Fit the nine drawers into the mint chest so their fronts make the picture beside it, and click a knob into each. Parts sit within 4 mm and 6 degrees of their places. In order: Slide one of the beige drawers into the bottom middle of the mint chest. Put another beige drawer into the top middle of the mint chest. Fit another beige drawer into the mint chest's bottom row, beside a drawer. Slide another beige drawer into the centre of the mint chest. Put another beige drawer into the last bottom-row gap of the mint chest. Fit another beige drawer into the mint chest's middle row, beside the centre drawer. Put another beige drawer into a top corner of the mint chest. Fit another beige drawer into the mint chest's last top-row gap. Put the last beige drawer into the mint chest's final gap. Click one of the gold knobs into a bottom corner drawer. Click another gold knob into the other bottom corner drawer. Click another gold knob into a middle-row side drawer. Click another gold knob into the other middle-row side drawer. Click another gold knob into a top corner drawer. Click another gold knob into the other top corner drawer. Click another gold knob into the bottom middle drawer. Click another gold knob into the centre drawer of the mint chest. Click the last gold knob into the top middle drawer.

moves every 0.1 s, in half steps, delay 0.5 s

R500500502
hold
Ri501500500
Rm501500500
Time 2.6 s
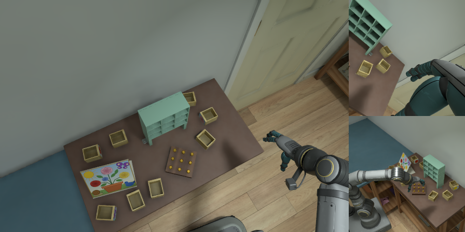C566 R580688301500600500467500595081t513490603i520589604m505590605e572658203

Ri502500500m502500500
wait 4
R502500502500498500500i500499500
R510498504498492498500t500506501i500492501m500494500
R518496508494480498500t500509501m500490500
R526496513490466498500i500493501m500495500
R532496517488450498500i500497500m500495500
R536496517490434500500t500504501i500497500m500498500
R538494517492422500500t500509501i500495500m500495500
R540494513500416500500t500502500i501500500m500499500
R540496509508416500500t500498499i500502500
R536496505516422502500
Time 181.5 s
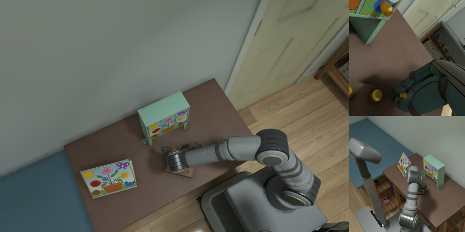C566 R525764323499600502575499566006t513528604i520545606m505550605e573675301

R424458504591502538500
R426460506591494540500
R432460508589486540500
R438460511585482540500
R448466513577484536500
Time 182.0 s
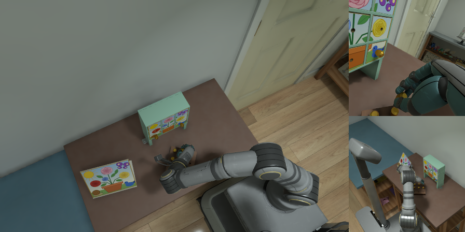C566 R513753324482585550582485556006t513528604i520545606m505550606e569675292

R458472515563488531500
R470482521544492521500
R479490526524496513500
R489496522
hold
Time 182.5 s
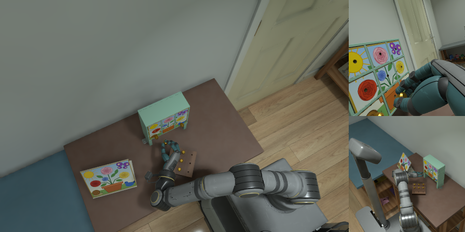C566 R497742326460528587585475547006t513528604i520545605m505550606e557689281

hold
hold
R500496506
R498494508496500498500t500511497i499496499m500493497
R496494510
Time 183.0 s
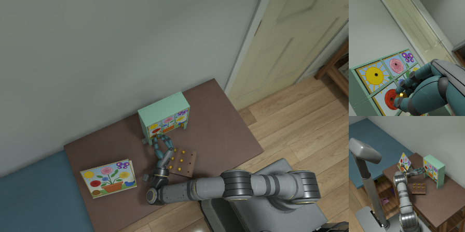C566 R491738330455500589586474544006t513528604i520545605m505550606e552699279

R498496508
R498498508
R500500508
R500500510
R500500510
hold
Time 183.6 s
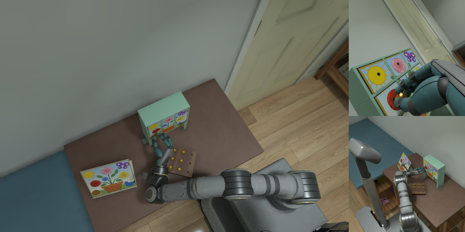C566 R490737332455501589586474544007t512528605i520545606m506550606e552699280

hold
R498498510t501513495i498495497m499492496
R494498514t501515494i498493497m499491495
R494500520t501516494
R494500520
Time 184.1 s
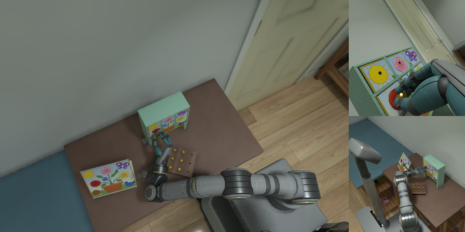C566 R490737333455502589586474544006t512528605i520545606m506550606e551699281

R494500518
R496500514500502500500
hold
hold
hold
R500500510t501511496i499496498m500493497
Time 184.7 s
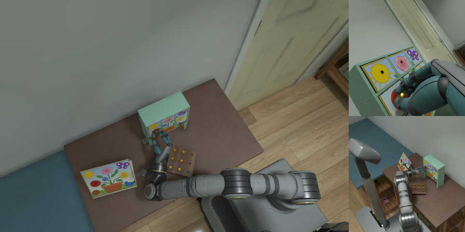C566 R489737334454501589586474544005t512529604i520544605m505549605e551700281

R502500508t500504499i500499499m500497499
R502500506t500499500i500501500m500501500
Rt500499500i500501500
R502500504t500499500i500502500m500502500
R502500500t500498500i500503500m500503500
R510500486t500495500i500508500m500506500
R517500470498500500500t500491500i499515500m500508500
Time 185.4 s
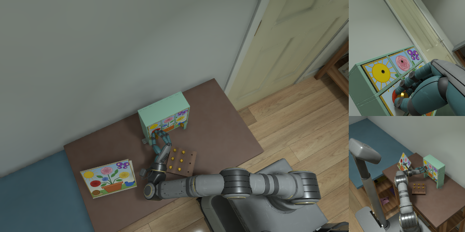C566 R489737334455501589586474544006t512528604i521544605m505550605e551700281

R521500462490500496500t500494500i499514500m500506501
R523504463476500489500t500497500i499508500m500502500
R529512463455502477500i500501500
R535520461437504469500
R541528457423506462500
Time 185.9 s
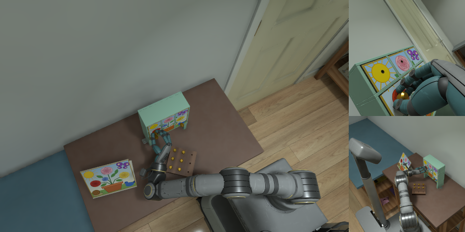C566 R489737334455501589586474544013t512525604i521548605m505554605e551700281

R543534455415506458500
R545538455411504458500e539448527
R545538457411502458500
R545538459413498458500
R543538463415496460500
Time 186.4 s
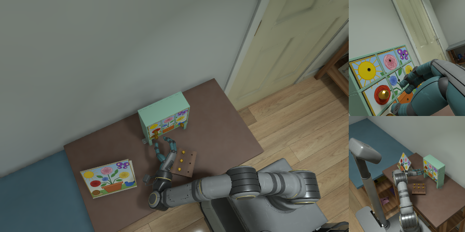C566 R494740325458527587584475549027t512519604i520559605m505558605e556690280

R537536469421496464500
R531534475431498468500
R522528483447498475500
R516522490462500481500
R508514496478500489500
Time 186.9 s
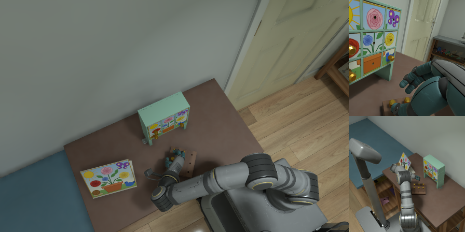C566 R505750314477584550579485560026t512519604i520559605m505558605e564679287

hold
hold
R502498500
hold
hold
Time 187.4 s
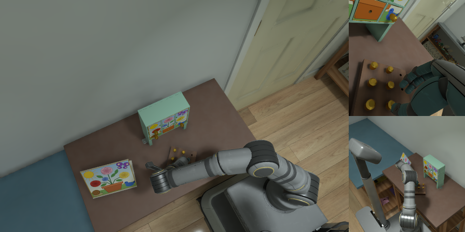C566 R511758307497600507575498566026t512520604i520559605m505558605e565679295

hold
R502518502
R502536502498500500500t500503500i500498500m500498500
R502546502t500505500i500496500m500496500
R500542500
R502528500t500504500i500496500m501496500
Rt500504500i500496500m501496500
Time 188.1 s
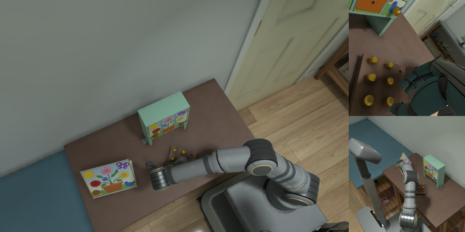C566 R512759307500600500575500566026t512520604i520559605m505558605e565680296

Ri500496500
Rt500504500i500496500m500496500
Rt500504500i500496500m500496500
R500498502t500502500i500496500m500496500
Rt500501500i499500500m499500500
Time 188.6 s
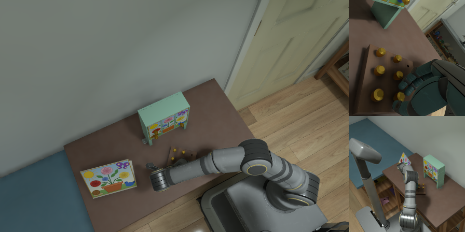C566 R512767307500600500575500566018t512524604i520555605m505554605e563683297

Rt501505498i499499499m499499499
R502496502t501510497i499498499m499497498
R502484502t501512496i499495498m500495498
R502472502502498500500t501510497
R502466504512500506500
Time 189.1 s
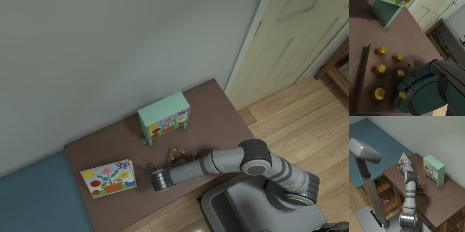C566 R512767307500600500575500566010t512527605i520550605m506550605e563683297

R504466508524500513500
R508462518542502521500
R511456530557504525500
R515452542571504532500
R515452554579504534500
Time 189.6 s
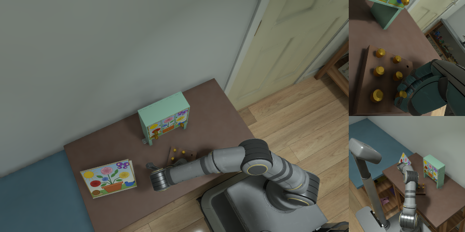C566 R512765307500600500575500566008t513529604i520550605m505550605e563683297

R517454562581504536500
R516456568581502538500
R518458570581498538500
R520460572581494538500
R520462572579492538500
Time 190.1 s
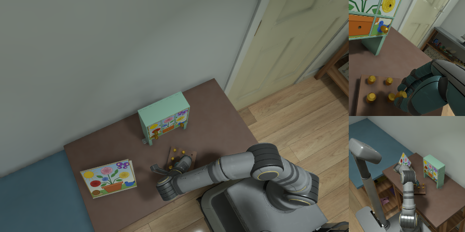C566 R513757312486594532577490563008t513529604i520550605m505550605e568676291

R518466570573492538500
R515472562563492533500
R509478552551494527500t500509497
R499486542534498517500
R493492536518500510500
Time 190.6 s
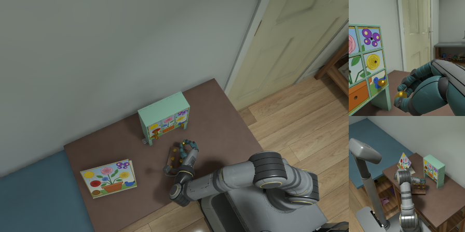C566 R516746328465551579582476552008t513529604i520550605m505550605e567676286

R493498524
hold
hold
hold
hold
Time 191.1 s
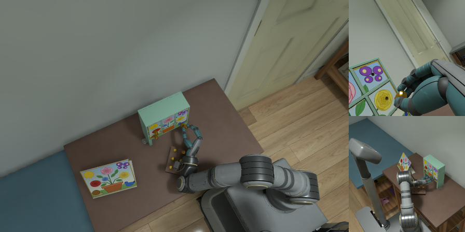C566 R518738341454503589585473545008t512529604i519550605m505550605e562682286

hold
R498498504500502500500
R496498508
R494498510502502500500
R496498510
R498498510
R500500510
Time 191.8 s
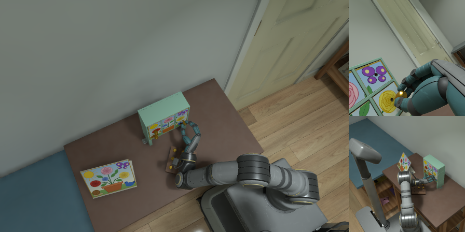C566 R517738344455500589586474544008t512529604i519550605m505550605e561683287

R500500508
R498500508
hold
hold
hold
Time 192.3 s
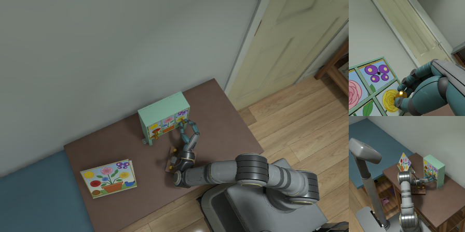C566 R516738346456499590586473543008t512529604i519550605m505550605e560684288

R498498510t500512496i499494498m500493497
R496498514t500513495i499493498m499492496
R494500520
R492500520t501514495
R494500518
hold
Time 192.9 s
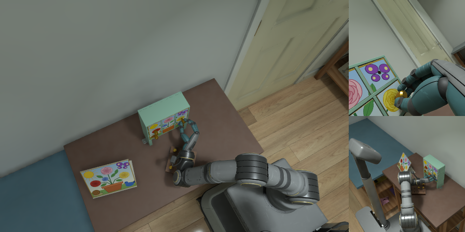C566 R516738346456499590586473542008t512529604i519550605m505550605e560685288

hold
R498500508t500507498i500497499m500497499
R500500506t501500500i500501500m500499500
R500500504t500499500m500501500
R502500504t500498500i500502500m500502500
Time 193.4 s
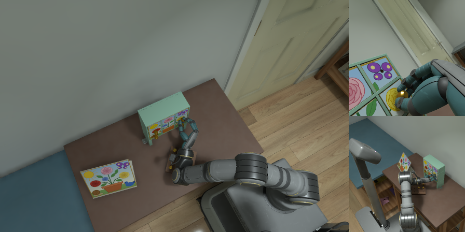C566 R515738348456499590587473542007t512530604i520549605m504549604e559685288

R502500502t500498500i500502500m500502500
R502500500t500497500i500503500m500503500
R508500486t500493500i500507500m500506500
R515500472t501492501m501506501
R519500464496500498500t501495501i500505501m501505501
R515500466488500494500
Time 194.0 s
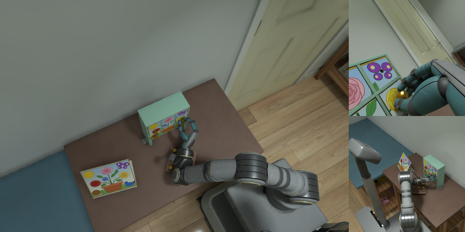C566 R515738348456499590586473543011t512527604i520550605m504551604e559685288

R509508466472502485500
R499514462455506477500i500501500
R493524456439510469500
R489528452429512464500
R489532450421510462500
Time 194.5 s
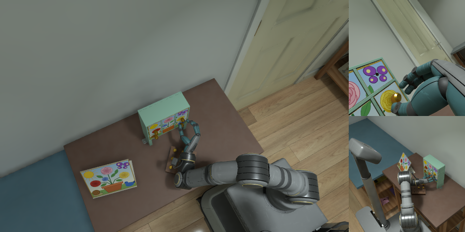C566 R517738344455500590586473543025t512520605i520558605m505558605e560684287

R489534450419508464500
R491534452417504464500
R491534454417500466500
R491532458417494466500
R493532462421490468500e503502528
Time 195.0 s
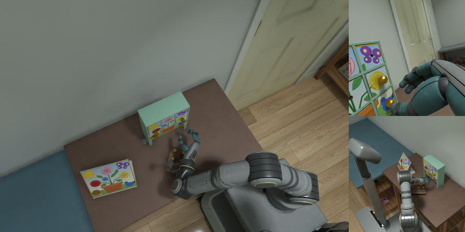C566 R517743335463537585584474548026t513520605i520559606m505558605e566677287

R493528468429490472500
R495526474439492475500
R496522484452496479500
R498518490464498485500
R500510496478500491500
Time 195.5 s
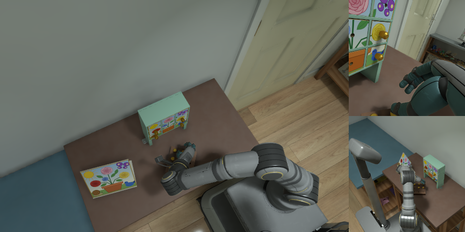C566 R515753322484590541579487560026t513520605i520559606m505558605e570674292

hold
hold
hold
R502518502502500500500
R502536502t500504500i500496500m500498500
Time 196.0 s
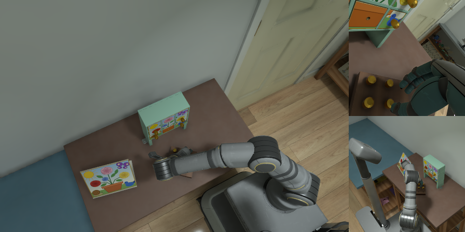C566 R514759316499600502575499566026t513520605i520559606m505558605e568678297

R502546502t500507500i500494500m500495500
R500542502i500494500
R502528502t500506500i500494500m500495500
Rt500506500i500494500m500495500
Rt500505500i500494500m500495500
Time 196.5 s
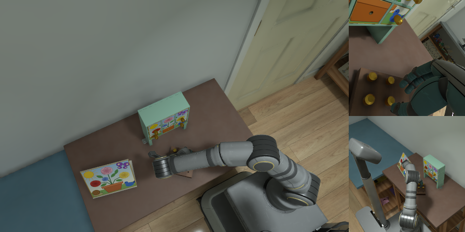C566 R514761316500600500575500566026t513520605i520559606m505558605e567679299

Rt500501500i500493500m500495500
Rt500500499i500493499m500500499
Rt500507498i499498499m500498499
R500500500t501513496i499498498m500497498
R500496500
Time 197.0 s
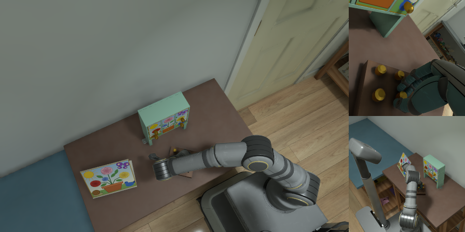C566 R514767316500600500575499566010t513528605i520550606m505552605e564682299

R500484500
R500470502502500502500t501509497i499496498
R496464502512500506500m500495498
R492462502524502513500
R480454504544504519500
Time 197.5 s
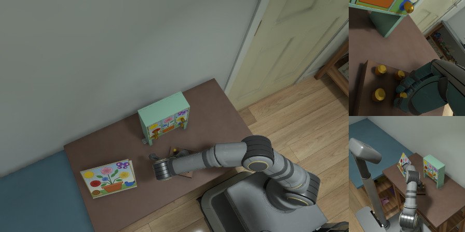C566 R514767316500600500575500566008t512528605i520547606m505550605e564682299

R468446507559508525500t501510497
R460438511571510530500i499495499m499494498
R456434513579512534500t502512497
R456432517583508534500i498494498m499493497
R456430517583502536500
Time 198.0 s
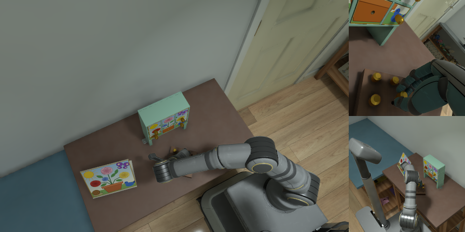C566 R513761316496599509576497565007t513529604i520548605m506551605e566680298

R458428519583494536500t501512496
R462428521581488538500m500494498
R465430523579486538500
R469436523573486536500e483528468
R474446521563488531500
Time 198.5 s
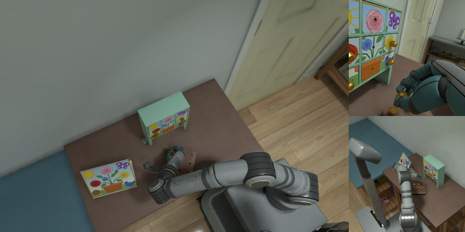C566 R503747321478576561582481554007t513530605i520547605m505550605e563681288

R478460521549492527500
R483476524532496517500
R485488526518498508500
R492494520
hold
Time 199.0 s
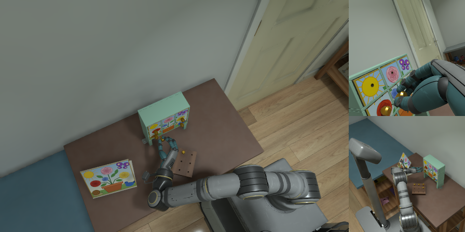C566 R494730326458521588585474547007t513530605i520548605m505551605e558686280

hold
hold
R498498506496504500500
R496496508494506498500
R496496510
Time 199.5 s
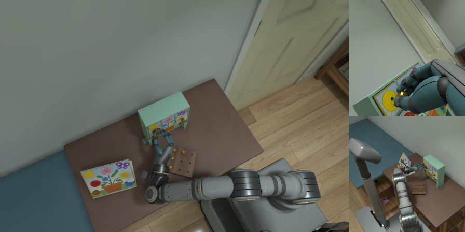C566 R490725330454500589586474544007t513530605i520548605m505551605e555691278

R498496510
R500498510
R500500510
R500500510
R498500508
hold
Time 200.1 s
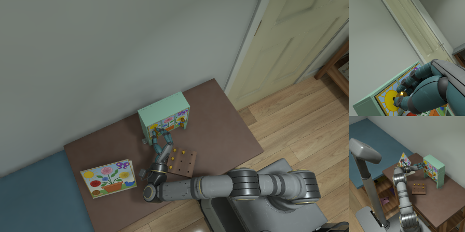C566 R490725331456502590587474543007t513530605i520548605m505551605e555692279

hold
hold
R498500510t500516494i499492497m500491496
R496500516
R494500520t501517494
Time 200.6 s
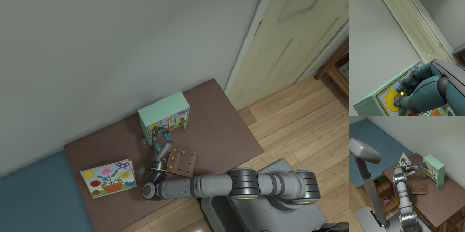C566 R489725333456502590587474543007t513530605i520548605m505550605e555693280

R494498520
R494498518
hold
hold
hold
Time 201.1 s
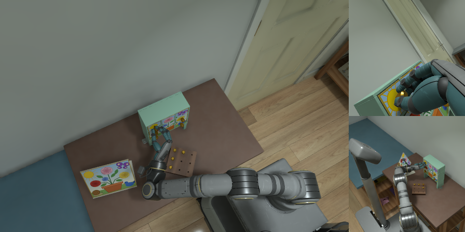C566 R489725334456502590587474543006t512530605i520547605m505550605e554693280

R498500510t501509497i499497499m500495498
R500500508t500499500i500499500m500499500
R500500506i500501500m500501500
R500500504t500499500i500502500m500502500
Rt500498500i500503500m500503500
R502500502t500497500i500503500m500503500
R510498488t500490500i500510500m500509500
R517498472498500500500t500489500i499510500m500507500
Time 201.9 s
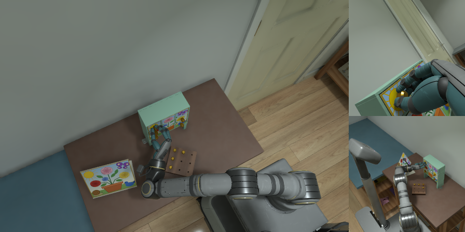C566 R488725334457502590587474542007t512529605i521547605m506550605e554694280

R521502466488500496500t500493500i499507500m500504500
R525508473476502489500t500498500
R532524483456502479500t500501500m500499500
R542540489439504469500
R550554493423504462500
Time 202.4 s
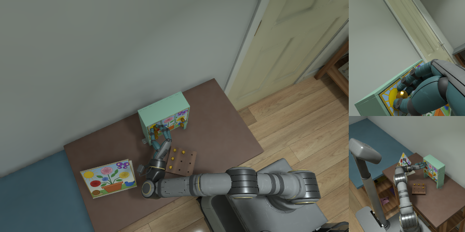C566 R489725334456502590587474543016t513525605i521552605m505555605e554693280

R554560495415504458500
R556564497411502458500
R556566499411502458500
R556568501411500460500
R554568503413498462500
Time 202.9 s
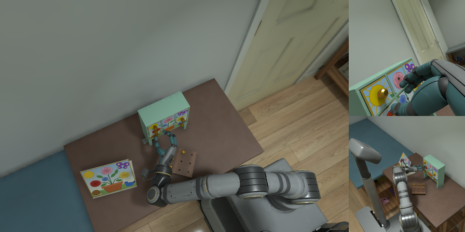C566 R495729328459527587584475547027t513519605i520559605m505559605e559685280

R548562503421496466500
R540554503431496470500
R528544503447496475500
R520534504462498481500
R510520504478500489500
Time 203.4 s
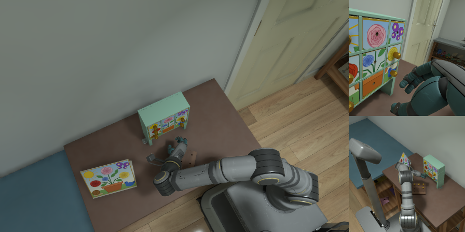C566 R507746326479584550579485560027t513520605i520559605m505559605e568676290

hold
hold
hold
R504518500500498500500
R504536500t500504500i500497500m500498500
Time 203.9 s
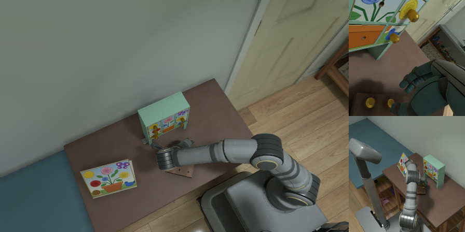C566 R516758325498600504575499566027t513520605i520559605m505559605e569677299

R504546500t500506500i500495500m500495500
R502544500e484514498
R502528500t500505500i500495500m500495500
Rt500505500i500495500m500495500
Rt500505500i500495500m500495500
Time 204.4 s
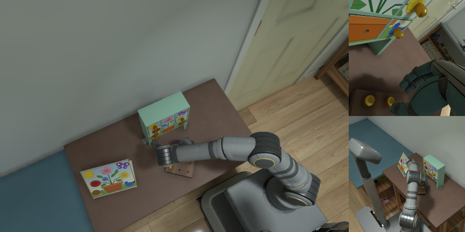C566 R516760325500600500576500565027t513520605i520559605m505559605e569678301

Rt500505500i500495500m500495500
R500500502t500500499i500495500m500495500
Rt500505498i500498499m500499499
Rt501509497i499498498m500498498
Rt501515496i499497498m500497498
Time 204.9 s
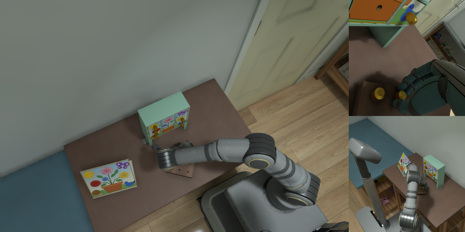C566 R517767325500600500575500566015t513526605i520553605m505553605e566681301

Ri499496498
R502490502t501512496i499495498m499495498
R502476502
R502464502506500504500
R504460502518500508500t501510497
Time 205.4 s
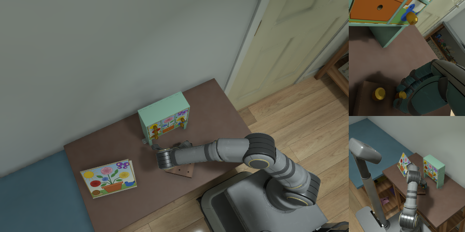C566 R516768325500600500575500566009t513527605i520549605m506549605e566681301

R506454506536500517500
R506446512551502523500
R506436518565502530500
R507430522575502534500
R509426524579502536500
